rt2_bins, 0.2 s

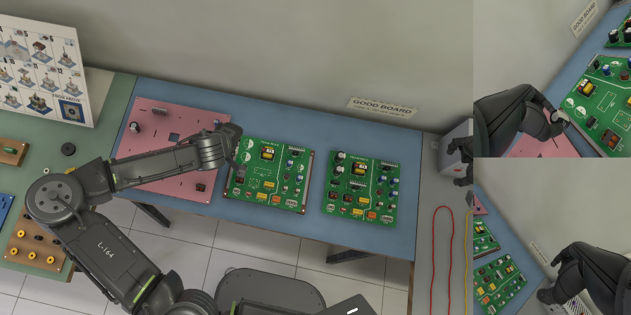R 439 -199 356, 0 0 -100, 97 26 0, 29, tips 13 10 104, 12 68 105, 6 37 63, -8 34 56, -18 32 50. L 478 229 102, -3 1 -100, -97 23 3, 10, tips 13 -24 104, 13 -55 105, 6 -37 53, -8 -34 48, -18 -34 43. Base. Camera 152 145 1009, 31 7 -95, 22 -98 0

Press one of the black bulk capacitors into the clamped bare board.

0 128 128 128 128 128 128 162 128 128 128 128 128 128 128 128 128 128 128 128 128 128 128 130 118 120 127 128 145 255 128 128 128 128 128 128 128 128 128 128 128 128 128 128 128 128 128 128
